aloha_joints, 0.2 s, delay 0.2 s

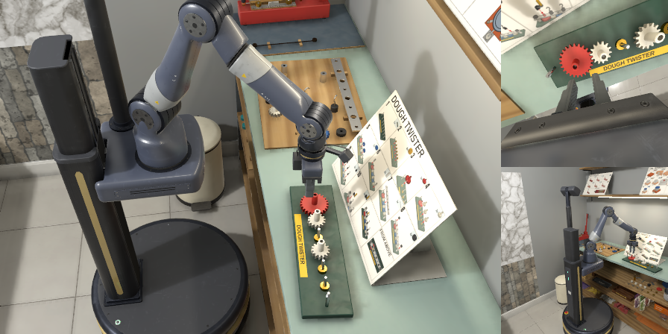R joints 33 35 88 0 56 -24, 439 -243 120, 0 0 -100, -15 -99 0, 28. Torso joints 503. Base. Camera 192 -1176 1162, 7 70 -71, 99 -12 -2
[0.570, 0.611, 1.542, -0.001, 0.984, -0.422, 0.26, 0.503, 0.000, 0.000, 0.000]

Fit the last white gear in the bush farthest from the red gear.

[0.368, 0.520, 1.719, 0.009, 0.899, -0.240, 0.26, 0.503, 0.000, 0.000, 0.000]
